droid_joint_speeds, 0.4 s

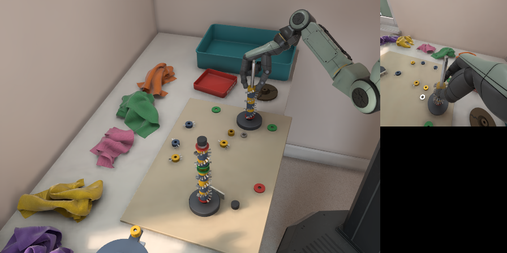R joints 97 12 94 44 -91 -28, 199 -478 183, 37 27 -89, 61 -80 1, 14, tips 20 32 149, 21 75 150, 8 53 76, -13 52 68. Torso joints 755. Camera 879 333 960, -34 -65 -68, -86 50 -5

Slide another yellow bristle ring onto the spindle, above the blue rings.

[0.00, 0.00, 0.00, 0.00, 0.00, 0.00, 0.34, -0.002, -0.108, -0.001, -0.003, 0.110, -0.003, 0.000, -0.003, 0.023, 0.000, -0.005, 0.022, 0.000]
